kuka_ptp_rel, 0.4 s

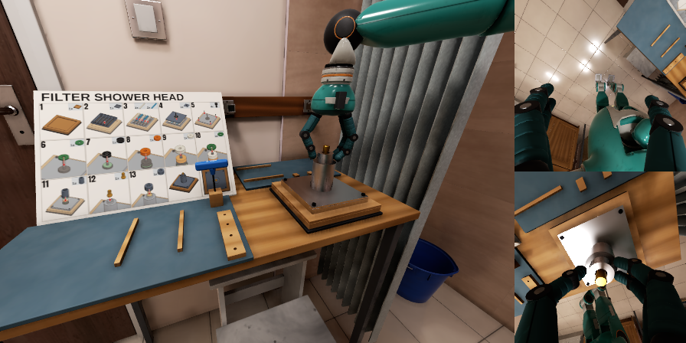R joints -26 91 34 114 93 -84 160, 300 -501 129, 1 2 -100, -79 -61 -2, 38, tips 0 -28 145, 12 27 146, -12 27 147. L joints 122 78 -67 115 -53 101 -17, 342 184 389, 0 -7 -100, 4 -100 7, 126, tips 0 75 145, 12 -74 147, -12 -74 147. Torso joints 465. Base. Head -52 22. Camera 165 -73 251, 58 -73 -37, -78 -62 0

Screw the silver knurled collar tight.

R: PTP_REL {A1 -0.28, A2 -0.96, A3 3.71, A4 0.91, A5 0.72, A6 -3.41, A7 0.50}
R: GRIP(38.6)
